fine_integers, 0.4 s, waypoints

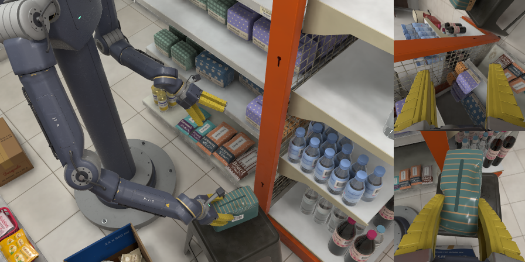R 584 -312 88, 45 46 -77, 61 -79 -11, 60. L 497 -6 248, 76 -10 -64, -64 0 -77, 110. Camera 718 -998 1509, -17 58 -80, 98 21 -6
58415,-31198,8785,-25597,-8205,-8650,6038,49676,-644,24769,-16877,17690,-8996,11011

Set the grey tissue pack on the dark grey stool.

58708,-32885,5726,-26139,-7216,-8988,5699,49670,-655,24765,-16888,17653,-9000,11020
